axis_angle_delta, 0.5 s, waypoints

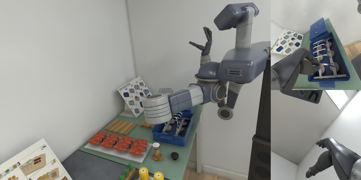R 333 -154 631, 66 14 74, -70 -27 67, 96, tips 15 -12 123, 21 106 124, 4 106 125, -13 107 122, -28 104 102. L 350 160 173, 0 -1 -100, -62 78 0, 0, tips 14 -40 125, 23 -48 125, 6 -48 125, -11 -43 56, -22 -42 51. Base. Camera -214 872 694, 73 -60 -33, -66 -74 -13

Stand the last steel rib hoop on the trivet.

right position: 0.1 0.0 0.0; rotation: 0.80 -0.18 0.58 0.2; thumb: 0.0 0.0 0.0; index: 0.0 0.0 0.0; ring: 0.0 0.0 0.0
left position: 1.7 -1.4 -2.9; rotation: 0.06 0.01 1.00 4.6; gripper: 0.0; thumb: 0.1 -1.0 -0.3; index: -0.2 0.3 -0.1; middle: -0.1 0.3 -0.2; ring: 0.0 0.0 0.0; little: 0.1 0.0 0.1
base: 0.0 0.0 0.0
